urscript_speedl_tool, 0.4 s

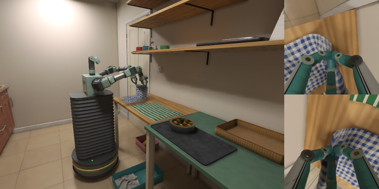R 45 345 1906, 37 90 22, -88 41 -22, 0, tips 0 -7 147, 9 6 147, -4 2 145. L -89 345 2133, 37 90 22, 62 -41 67, 0, tips 0 7 147, 7 -4 146, -7 -5 147. Base. Camera 546, 0 24 97, 100 -1 0

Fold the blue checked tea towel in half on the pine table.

speedl(in_tool([-0.001, -0.002, 0.006, 0.00, 0.00, 0.00]), a=5) # right
rq_move(207) # right
set_thumb([0.000, 0.000, 0.000]) # right
set_index([0.000, 0.000, 0.000]) # right
set_middle([0.000, 0.000, 0.000]) # right
speedl(in_tool([0.000, 0.002, 0.006, 0.01, 0.02, 0.01]), a=5) # left
rq_move(205) # left
set_thumb([0.000, 0.000, 0.000]) # left
set_index([0.000, 0.000, 0.000]) # left
set_middle([0.000, 0.000, 0.000]) # left
set_base([0.000, 0.000, 0.000])
